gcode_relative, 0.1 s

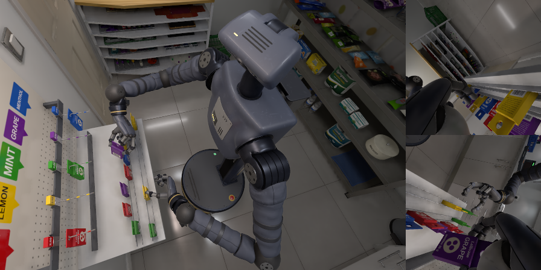R 517 -76 222, 65 53 -54, -72 66 -23, 47, tips 15 15 124, 24 78 125, 6 78 125, -11 43 56, -22 41 51. L 424 88 108, 83 -50 -25, 56 71 42, 62, tips 15 -8 124, 24 -85 125, 6 -86 126, -10 -41 66, -22 -39 59. Base. Camera 346 311 948, -23 -42 -88, -94 31 9

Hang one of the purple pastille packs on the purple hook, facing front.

T1 G91 G1 X5.5 Y-1.6 Z1.7 A0.7 B1.4 C-3.6 S32.7
T2 G91 G1 X-0.9 Y2.2 Z-1.9 A-0.9 B1.6 C4.0 S62.3
